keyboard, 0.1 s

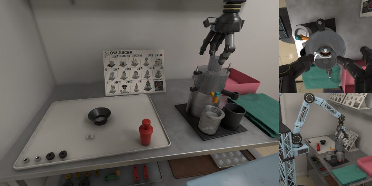R 361 178 639, 0 100 0, -4 0 100, 53, tips 0 -39 176, 30 96 176, 0 37 178, -30 96 176. Camera 500, 1 51 86, 100 -1 0

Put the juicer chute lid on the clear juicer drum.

> z48 thumb 0 -24 0 index 0 6 -4 middle 0 27 1 ring 0 7 -5
